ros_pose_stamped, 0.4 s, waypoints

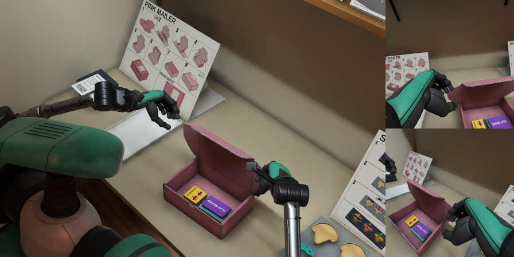R 529 -170 218, -5 49 -87, 95 29 11, 25, tips 15 27 124, 21 67 125, 4 67 126, -13 68 122, -28 69 109. L 530 143 258, 27 -49 -83, -96 -19 -20, 26, tips 15 -27 124, 21 -67 125, 4 -67 125, -13 -68 122, -27 -70 109. Base. Camera -252 -645 1250, 55 49 -68, 67 -74 0
right_pose: {position: {x: 0.5287, y: -0.1704, z: 0.2176}, orientation: {x: -0.563, y: -0.786, z: -0.192, w: 0.168}}
right_gripper: {position: 0.0253}
right_thumb: {thumb_x: 0.0148, thumb_y: 0.0267, thumb_z: 0.1241}
right_index: {index_x: 0.0212, index_y: 0.0668, index_z: 0.1251}
right_middle: {middle_x: 0.0035, middle_y: 0.0671, middle_z: 0.1256}
right_ring: {ring_x: -0.0128, ring_y: 0.0681, ring_z: 0.1218}
right_little: {little_x: -0.0279, little_y: 0.0693, little_z: 0.1094}
left_pose: {position: {x: 0.5299, y: 0.1427, z: 0.2579}, orientation: {x: 0.722, y: -0.629, z: 0.272, w: 0.100}}
left_gripper: {position: 0.0258}
left_thumb: {thumb_x: 0.0147, thumb_y: -0.0265, thumb_z: 0.1243}
left_index: {index_x: 0.0211, index_y: -0.0672, index_z: 0.1253}
left_middle: {middle_x: 0.0036, middle_y: -0.0674, middle_z: 0.1249}
left_ring: {ring_x: -0.0130, ring_y: -0.0681, ring_z: 0.1220}
left_little: {little_x: -0.0274, little_y: -0.0696, little_z: 0.1090}
base: {forward: 0.0000, left: 0.0000, turn_left: 0.000}

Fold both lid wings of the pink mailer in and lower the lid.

right_pose: {position: {x: 0.5388, y: -0.1826, z: 0.2391}, orientation: {x: -0.662, y: -0.686, z: -0.228, w: 0.198}}
right_gripper: {position: 0.0251}
right_thumb: {thumb_x: 0.0150, thumb_y: 0.0272, thumb_z: 0.1242}
right_middle: {middle_x: 0.0035, middle_y: 0.0672, middle_z: 0.1256}
right_ring: {ring_x: -0.0127, ring_y: 0.0679, ring_z: 0.1211}
right_little: {little_x: -0.0278, little_y: 0.0685, little_z: 0.1094}
left_pose: {position: {x: 0.5465, y: 0.1739, z: 0.2493}, orientation: {x: 0.726, y: -0.611, z: 0.251, w: 0.191}}
left_gripper: {position: 0.0262}
left_thumb: {thumb_x: 0.0148, thumb_y: -0.0267, thumb_z: 0.1243}
left_index: {index_x: 0.0211, index_y: -0.0679, index_z: 0.1253}
left_ring: {ring_x: -0.0130, ring_y: -0.0682, ring_z: 0.1220}
left_little: {little_x: -0.0275, little_y: -0.0698, little_z: 0.1090}
base: {forward: 0.0000, left: -0.0002, turn_left: 0.000}
